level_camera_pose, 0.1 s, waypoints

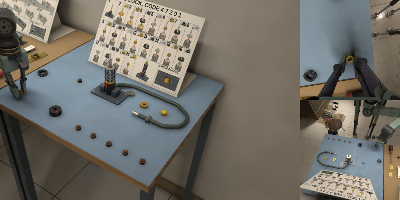R -403 652 859, 0 100 0, -67 0 -74, 20. Base. Camera 679, 5 61 79, 100 -8 0
R399663465500600500433500426020 B500500500

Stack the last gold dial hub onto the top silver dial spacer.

R400660465500600500433500426014
